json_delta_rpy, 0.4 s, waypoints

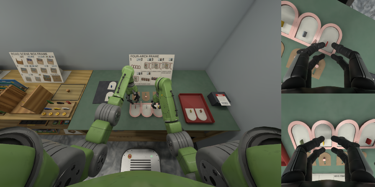R 458 -132 99, -1 -1 -100, 0 100 -1, 16, tips 18 -16 147, 18 15 147, -18 16 147, -18 -16 147. L 504 57 94, -32 -11 -94, -39 92 2, 15, tips 18 16 147, 18 -16 147, -18 -16 147, -18 16 147. Base. Head 0 54. Camera 106 -1 758, 58 0 -81, 0 -100 0

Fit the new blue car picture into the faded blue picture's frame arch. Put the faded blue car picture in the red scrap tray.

{"right": {"position": {"x": 5.7, "y": 76.4, "z": -13.0}, "rotation": {"roll": 0.5, "pitch": -0.4, "yaw": 0.0}, "thumb": {"thumb_x": 0.0, "thumb_y": 0.7, "thumb_z": -0.9}, "index": {"index_x": 0.0, "index_y": 0.4, "index_z": -0.2}, "middle": {"middle_x": 0.0, "middle_y": 0.0, "middle_z": 0.3}, "ring": {"ring_x": 0.0, "ring_y": 0.2, "ring_z": -0.1}}, "left": {"position": {"x": 49.7, "y": 21.9, "z": 5.1}, "rotation": {"roll": -0.4, "pitch": -0.2, "yaw": 36.2}, "thumb": {"thumb_x": 0.0, "thumb_y": 0.1, "thumb_z": 0.0}, "index": {"index_x": 0.0, "index_y": -0.1, "index_z": 0.0}, "middle": {"middle_x": 0.0, "middle_y": 0.2, "middle_z": 0.0}}, "base": {"forward": -0.8, "left": 0.0, "turn_left": 0.0}}
